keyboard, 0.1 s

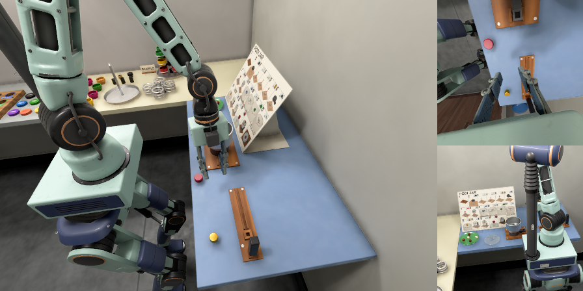R -39 503 403, 4 99 -13, 96 -1 28, 46. Base. Camera 1435, -4 70 71, 100 5 0

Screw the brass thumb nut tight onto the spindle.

> a1 f6 s23 i1 j1
